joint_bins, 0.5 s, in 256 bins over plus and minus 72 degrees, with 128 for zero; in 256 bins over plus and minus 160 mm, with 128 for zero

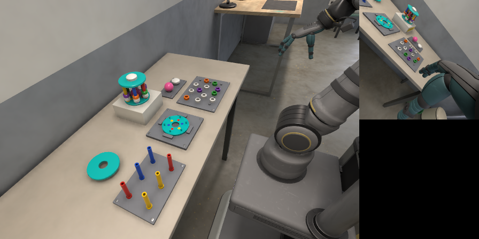R joints 3 -25 -80 99 13 81 -85, 100 -326 208, 0 0 -100, 100 0 0, 81, tips 13 -10 103, 18 89 104, 3 90 105. Torso joints 486. Base. Camera 163 454 545, 36 -63 -68, -90 -44 -7

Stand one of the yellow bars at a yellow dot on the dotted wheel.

128 128 129 126 128 130 129 255 128 128 128 128 128 128 128 128 128 93 128 128 128
